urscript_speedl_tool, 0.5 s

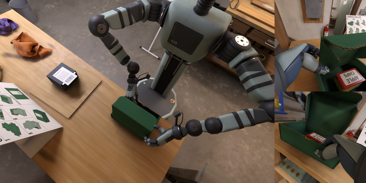R 78 763 307, 38 81 -45, -51 -22 -83, 0, tips 15 33 102, 18 43 105, 4 41 105, -11 39 102. L 128 662 119, -67 62 42, 53 0 85, 48, tips 12 -7 104, 18 -66 105, 4 -68 105, -10 -69 102. Base. Camera 805, 10 89 44, 99 -11 0

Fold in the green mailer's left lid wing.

speedl(in_tool([0.000, 0.000, 0.000, 0.00, 0.00, 0.00]), a=5) # right
rq_move(255) # right
set_thumb([0.000, 0.000, 0.000]) # right
set_index([0.000, 0.000, 0.000]) # right
set_middle([0.000, 0.000, 0.000]) # right
set_ring([0.000, 0.000, 0.000]) # right
speedl(in_tool([0.011, 0.006, 0.018, -0.01, 0.01, 0.00]), a=5) # left
rq_move(155) # left
set_thumb([0.000, -0.014, 0.000]) # left
set_index([0.000, 0.014, 0.000]) # left
set_middle([0.000, 0.017, 0.000]) # left
set_ring([0.000, 0.018, 0.000]) # left
set_base([0.000, 0.000, 0.000])
